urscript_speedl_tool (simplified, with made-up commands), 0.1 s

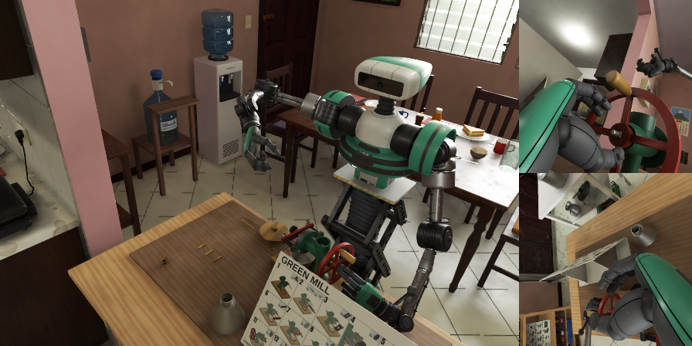R 60 567 1011, 78 23 -58, -58 60 -55, 33, tips 15 23 125, 24 71 125, 6 71 125, -10 40 66, -21 39 59. L 309 883 851, -59 -1 81, 54 74 41, 53, tips 15 -13 124, 23 -81 125, 7 -80 125, -10 -40 66, -21 -39 60. Base. Camera 1026, 2 52 85, 100 -4 0

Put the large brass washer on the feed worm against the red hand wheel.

right: speedl(in_tool([0.000, 0.000, 0.000, 0.00, 0.00, 0.00]), a=5)
right: rq_move(168)
right: set_thumb([0.000, 0.000, 0.000])
right: set_index([0.000, 0.000, 0.000])
right: set_middle([0.000, 0.000, 0.000])
right: set_ring([0.000, 0.000, 0.000])
right: set_little([0.000, 0.000, 0.000])
left: speedl(in_tool([0.026, -0.017, -0.125, 0.00, 0.00, 0.00]), a=5)
left: rq_move(115)
left: set_thumb([0.000, 0.000, 0.000])
left: set_index([0.000, 0.000, 0.000])
left: set_middle([0.000, 0.000, 0.000])
left: set_ring([0.000, 0.000, 0.000])
left: set_little([0.000, 0.000, 0.000])
set_base([0.000, 0.000, 0.00])
